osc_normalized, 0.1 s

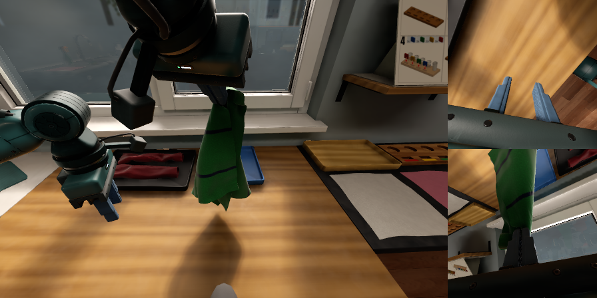R 388 9 377, 70 -23 -68, 32 95 1, 2. L 344 238 151, -1 0 -100, -94 -35 0, 36. Base. Head 0 34. Camera 118 0 457, 83 0 -56, 0 -100 0

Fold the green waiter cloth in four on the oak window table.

[-0.012, 0.012, -0.011, 0.014, 0.036, -0.049, 1.00, 0.000, 0.000, 0.000, 0.000, 0.000, 0.000, 0.35, 0.000, 0.000, 0.000, 0.000, 0.000]
